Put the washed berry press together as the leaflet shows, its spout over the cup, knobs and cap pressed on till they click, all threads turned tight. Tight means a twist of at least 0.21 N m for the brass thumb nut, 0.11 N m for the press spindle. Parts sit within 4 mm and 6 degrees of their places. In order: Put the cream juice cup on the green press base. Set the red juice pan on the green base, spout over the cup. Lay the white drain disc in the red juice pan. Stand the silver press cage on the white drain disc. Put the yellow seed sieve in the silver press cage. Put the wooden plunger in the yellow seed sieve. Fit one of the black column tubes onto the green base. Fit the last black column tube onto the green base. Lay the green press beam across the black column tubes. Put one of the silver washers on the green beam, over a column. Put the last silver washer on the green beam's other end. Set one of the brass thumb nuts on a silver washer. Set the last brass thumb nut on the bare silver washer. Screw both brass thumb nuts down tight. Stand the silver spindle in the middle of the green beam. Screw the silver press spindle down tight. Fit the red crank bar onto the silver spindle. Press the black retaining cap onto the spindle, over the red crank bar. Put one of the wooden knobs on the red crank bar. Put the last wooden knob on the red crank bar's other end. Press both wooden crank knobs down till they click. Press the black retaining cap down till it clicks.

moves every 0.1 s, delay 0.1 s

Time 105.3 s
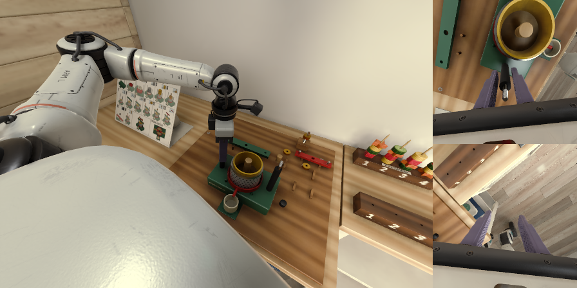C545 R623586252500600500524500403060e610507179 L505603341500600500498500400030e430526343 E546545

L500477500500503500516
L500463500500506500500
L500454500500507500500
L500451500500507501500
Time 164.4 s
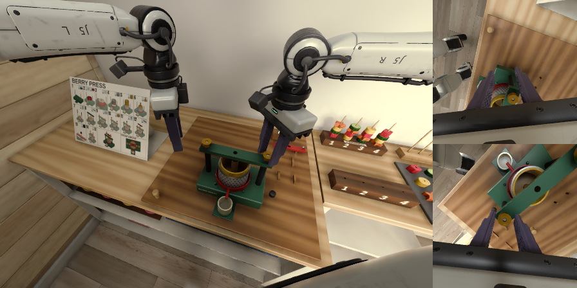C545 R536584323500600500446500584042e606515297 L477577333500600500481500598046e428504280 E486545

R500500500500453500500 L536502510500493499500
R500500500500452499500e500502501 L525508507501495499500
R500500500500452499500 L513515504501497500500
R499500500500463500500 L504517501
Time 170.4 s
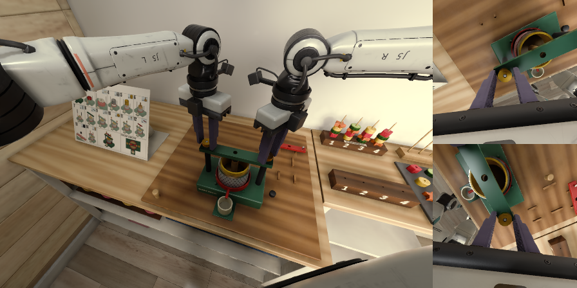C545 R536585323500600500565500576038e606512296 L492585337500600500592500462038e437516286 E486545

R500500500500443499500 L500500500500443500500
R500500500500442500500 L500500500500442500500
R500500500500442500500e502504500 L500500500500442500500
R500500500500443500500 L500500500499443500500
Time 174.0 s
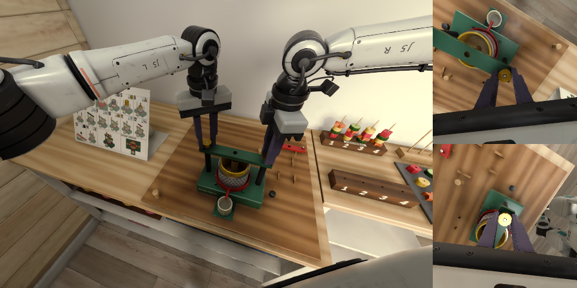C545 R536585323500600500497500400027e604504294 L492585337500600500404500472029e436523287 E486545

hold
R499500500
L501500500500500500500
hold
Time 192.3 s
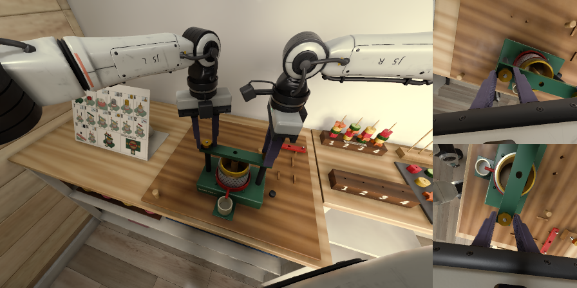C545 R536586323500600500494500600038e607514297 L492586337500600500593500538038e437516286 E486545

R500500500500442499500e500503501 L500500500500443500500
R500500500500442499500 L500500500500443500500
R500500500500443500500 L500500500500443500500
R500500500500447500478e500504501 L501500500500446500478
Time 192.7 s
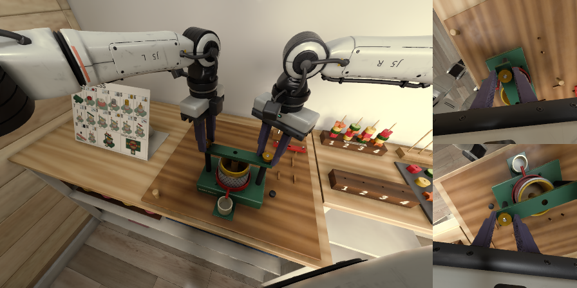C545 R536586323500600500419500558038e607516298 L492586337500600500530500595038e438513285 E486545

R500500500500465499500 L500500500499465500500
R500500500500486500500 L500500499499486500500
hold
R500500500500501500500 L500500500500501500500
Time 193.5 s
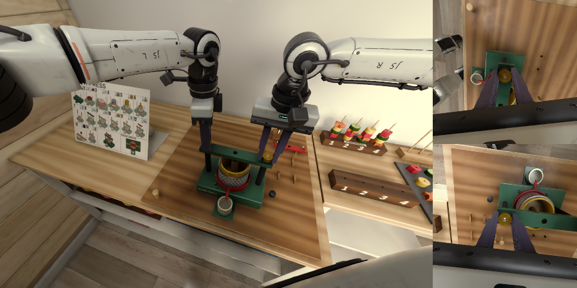C545 R536586323500600500411500546029e607517298 L492586337500600500517500599028e438513285 E486545

R500500500500552500500 L500500500500551500500
R500500500500553501500 L500500500500553500500
R500500500500554501500 L500500499500554500500
R500500500500554501500e499493498 L500500499500554499500
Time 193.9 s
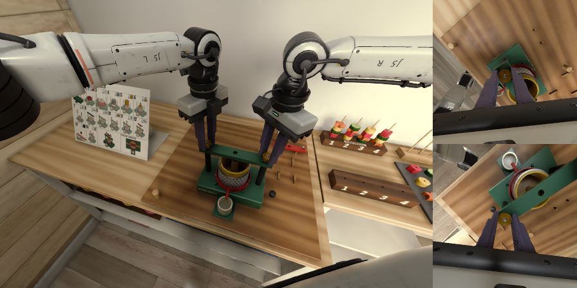C545 R536586323500600500473500596029e606515297 L492586337500600500583500556028e438516286 E486545

R500500500500553500500 L500500499500553499500
R500500500500553500500 L499500500500553500500
R500501500500554500500 L500500500500554500500
R500501500500554500500e499495499 L500500500500554500500
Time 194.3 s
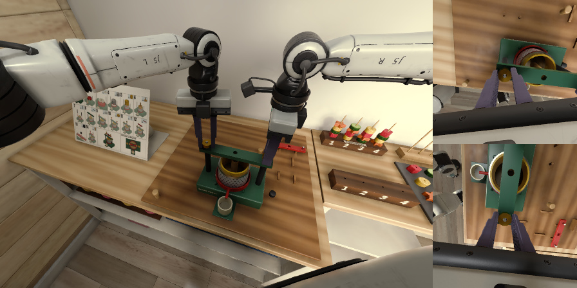C545 R536586323500600500552500585029e606513297 L492586337500600500597500477027e437518286 E486545

R500501500501554500500 L500500500500553500500
R500501500501554500500 L500500500500554499500
R500501500500553500500e500493498 L500500500500554499500
R500501500500553501500 L500500500500553500500
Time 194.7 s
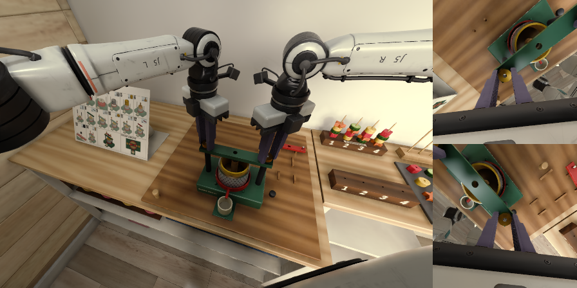C545 R536586323500600500598500520029e605510296 L492586337500600500549500413027e436520286 E486545

R500501500500554501500 L500500500500553500500
R500501500500555500500 L500500500500555500500
R500500500500555500500e497493499 L500500500500555500500
R500500500500550500500 L500500500500551500500
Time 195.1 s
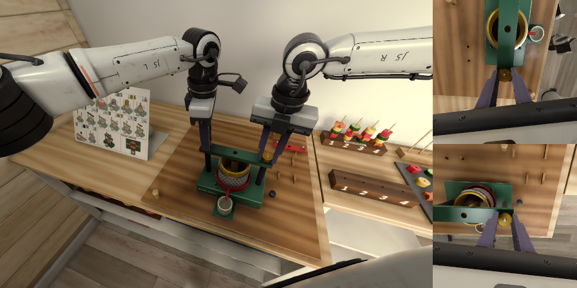C545 R536586323500600500581500441027e605508296 L492586337500600500471500404028e436521287 E486545

R500500500500531500500 L501500500500533500500
L500500499500513500500
R500500500500503500500
hold
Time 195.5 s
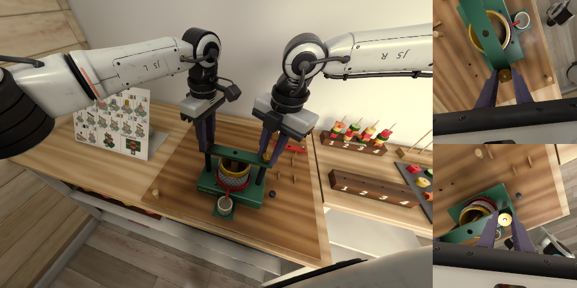C545 R536586323500600500563500422028e605507295 L492586337500600500445500417029e436522287 E486545

hold
R500500500500521500500 L500500500499520500500
R500500500500540500500e497494499 L500500500499539500500
R500500500500546500500 L500500499500545500500
R500500500500543500500 L500500500501542500500
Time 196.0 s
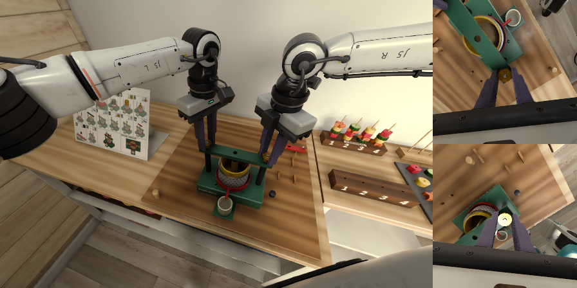C545 R536586323500600500529500404030e604506295 L492586337500600500418500443028e436523287 E486545

R500500500500527500500 L499500500500526500500
hold
L500500500500503500500
hold
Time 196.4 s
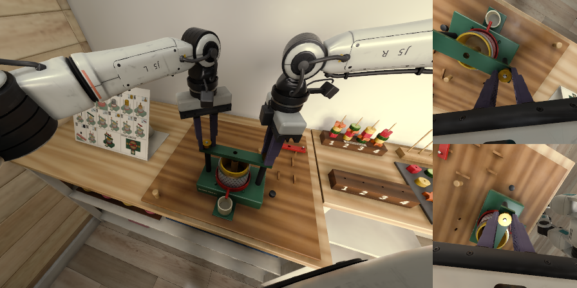C545 R536586323500600500498500400027e604505295 L492586337500600500404500471029e436523287 E486545

hold
R500500500500501500512 L500500500500501500510
hold
hold
hold
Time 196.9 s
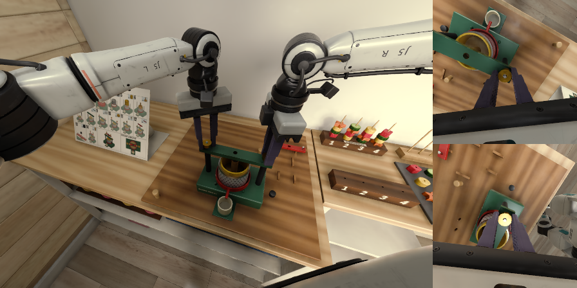C545 R536586323500600500498500400027e604505295 L492586337500600500404500471039e436523287 E486545

hold
hold
hold
hold
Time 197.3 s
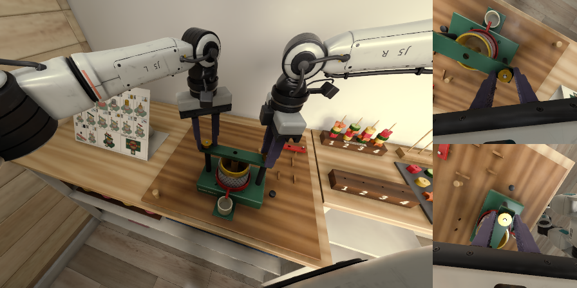C545 R536586323500600500497500400039e604505295 L492586337500600500404500472039e436523287 E486545

R500499500 L500499500
R500493500 L500494500
R501487501 L498487499500499500500
R504481507500496499500 L493480496500494500500
R509480516500491498507 L485476492500487500500
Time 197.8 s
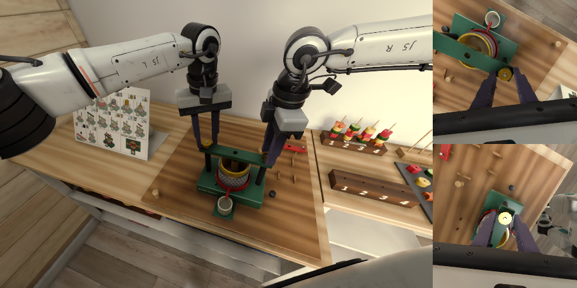C545 R536582324500600500498500400039e604504294 L491582337500600500405500470039e435520286 E486545

R515487526500487497500e497496500 L473480485500482500500
R519495535501485496500 L463488479499478500500e456488488
R522503540501484496500 L457494477499476500500
R524510542501483496500 L455498476499476500500
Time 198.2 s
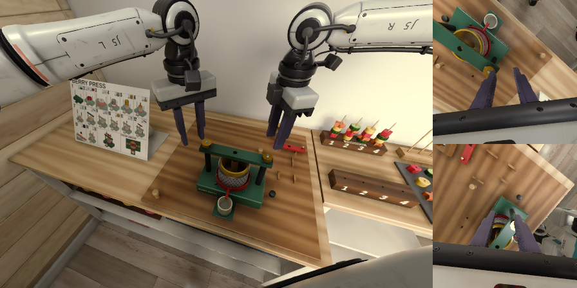C545 R542577334504600501515500401046e603503295 L481575331500600500415501447039e422516283 E486545

R524514543502483496500 L455502475499475500500
R523516544502482495500 L456507475499475501500
R523516543503482495500 L458514477499476501500
R523517543503482496500 L462520479499478500500
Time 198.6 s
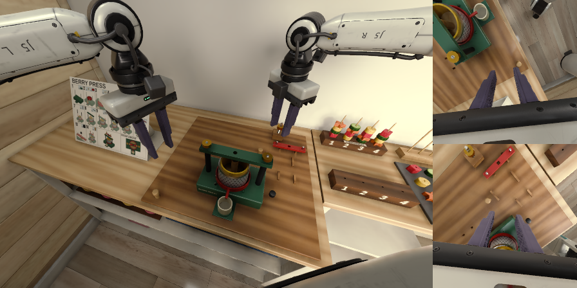C545 R554584356510599504544499410046e599509300 L459576319500600501444501417039e397516271 E486545

R523518543503482497500 L471521483499481500500
R522518543504482497500 L479519488499485500500
R523518544504482497500 L487515493499490500500
R522519543504483497500 L494510496499494500500
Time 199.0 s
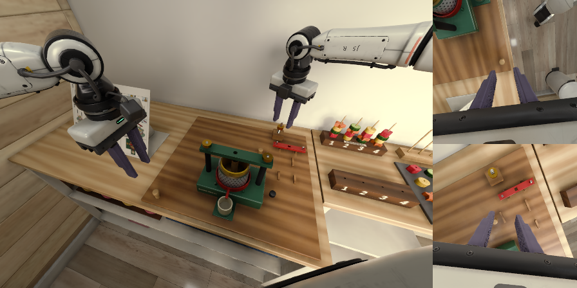C545 R565591374513599511567500425046e595515305 L447585312500600500468500405039e388520264 E486545

R520520542504483497500 L498505499
R519521539504483497500
R516519533504486498500
R511516525504489499500
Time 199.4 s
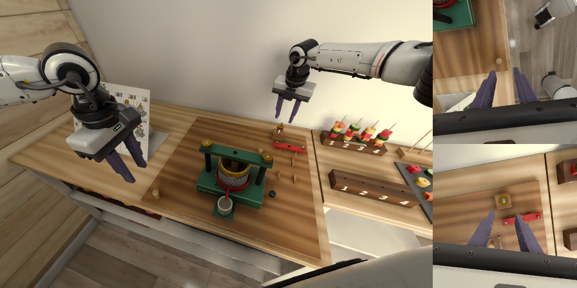C545 R574600392513597518583499445046e589523310 L446587312500600500472500404039e387521264 E486545

R506512516503492499500
R503509509502495499500
R501504504
hold
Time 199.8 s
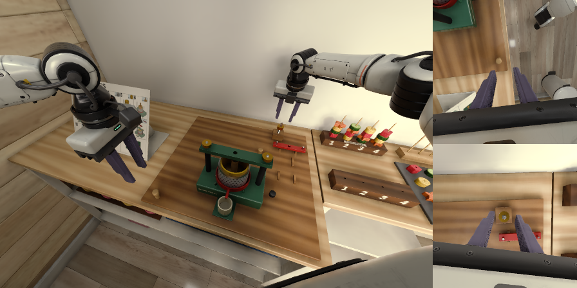C545 R577605398512597522589500454046e587527311 L446587312500600500472500404039e387521264 E486545

R500500501
hold
hold
R500507500
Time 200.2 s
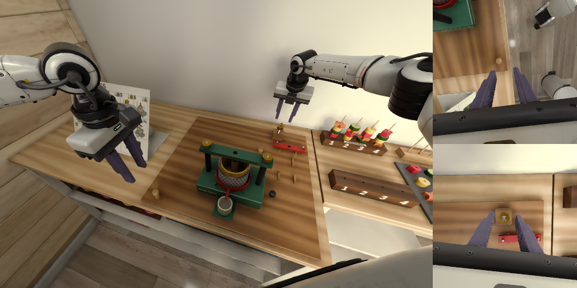C545 R577605398512597523589500454046e587527311 L446587312500600500472500404039e387521264 E486545

R501514500
R501521500
R500524500
R500520500
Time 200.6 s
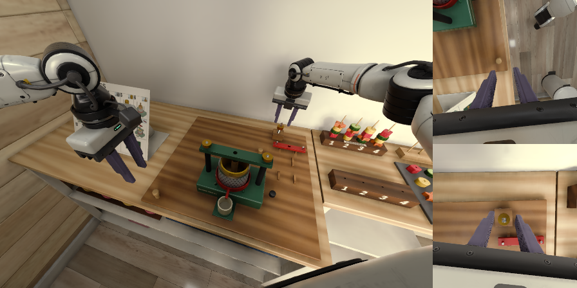C545 R577614398512597523589500454046e586531312 L446587312500600500472500404039e387521264 E486545

R500513500
hold
R500501500
hold
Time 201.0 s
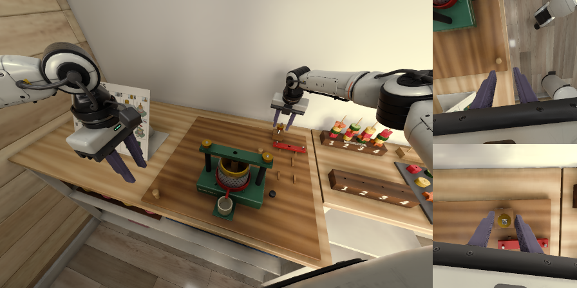C545 R577617398512597523589500454046e586533312 L446587312500600500472500404039e387521264 E486545

R500500500500500500470
hold
hold
hold
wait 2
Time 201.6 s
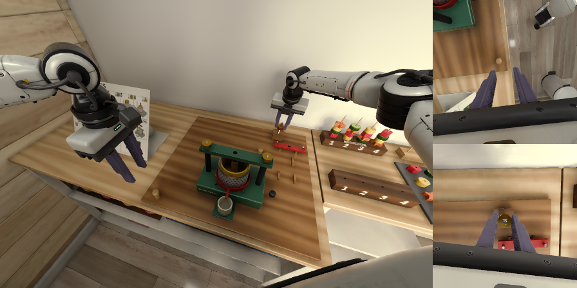C545 R577617398512597523589500454029e586533312 L446587312500600500472500404039e387521264 E486545

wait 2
R500495500
R500489500
R500480500
R498474498500499500500
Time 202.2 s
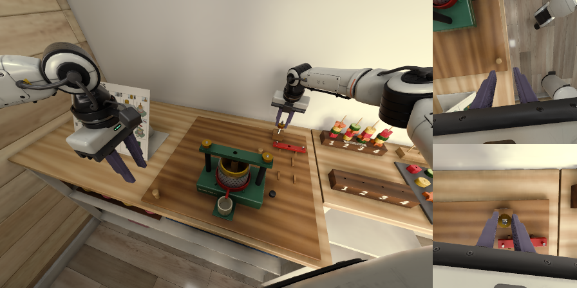C545 R577612398512597523589500454029e586531311 L446587312500600500472500404039e387521264 E486545

R492470492500492500500e512477493
R485469485500485500500
R477469476500481501500 L500500499
R471470469500478500500
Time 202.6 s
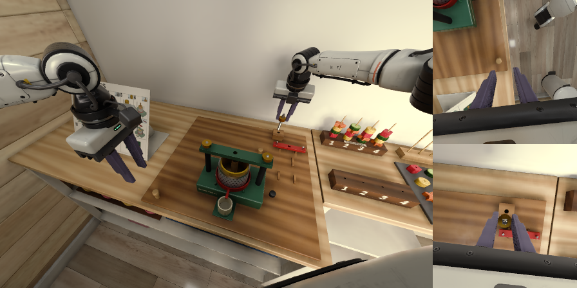C545 R571599392507596525596500472029e595520306 L446587312500600500472500404039e387521264 E486545

R468471467499476500500
R466472466499476500500
R466472465499476500500
R467473464499476500500
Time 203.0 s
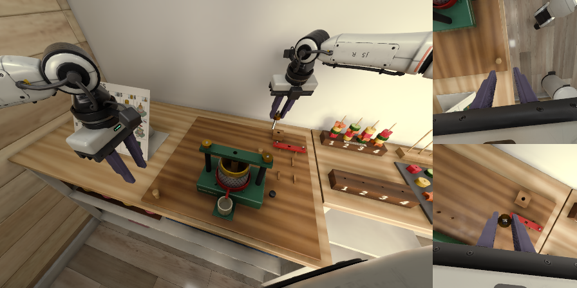C545 R556586376498596527600499509029e603514300 L446587312500600499472500404039e387521264 E486545

R466474465499476500500
R465475465499476500500
R465476463499476500500e502489494
R465477462499476501500e500489495
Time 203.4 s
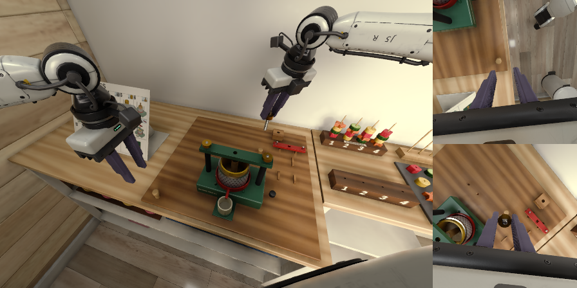C545 R542576363490596524592499540029e605512297 L446587312500600499472500404039e387521264 E486545

R464480462499476501500
R463485461500476500500
R463491461500476500500
R465495462499477500500
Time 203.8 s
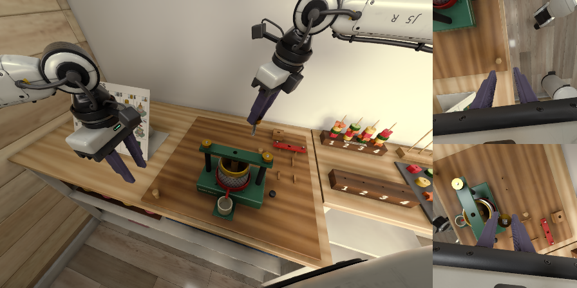C545 R524568343481596518567499574029e604507296 L446586312500600500472500404039e387521264 E486545

R470500467499481500500
R476503474499485500500e491494504
R484505483499490501500e494497503
R492504491500494501500
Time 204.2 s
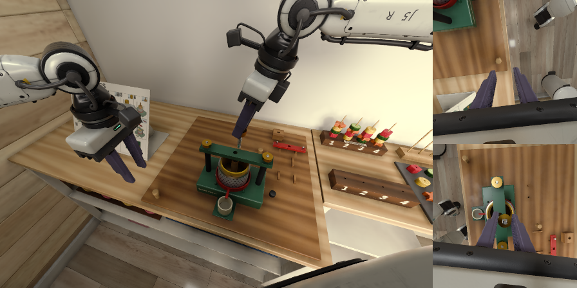C545 R514569331477597512548500588029e600505298 L446587312500600500472500404039e387521264 E486545

R497503496
R499501499500499500500
hold
hold
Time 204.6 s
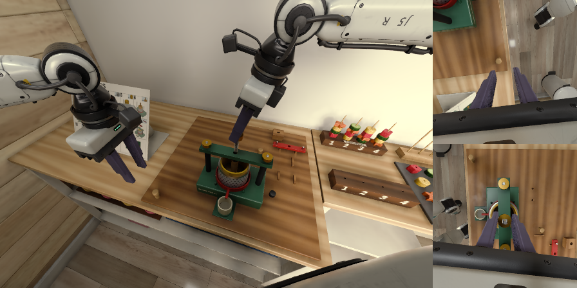C545 R513570330477597512545500589029e600506299 L446587312500600500472500404039e387521264 E486545

hold
R500502501
R500504502
R500504502
R500504501
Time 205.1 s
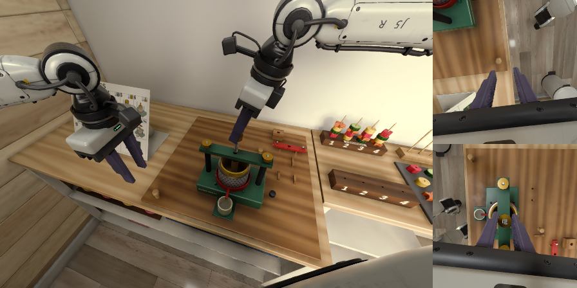C545 R513571331477597512546500589029e599506299 L446587312500600500472500404039e387521264 E486545

R500505500
R500505499
R500504499
R500504500
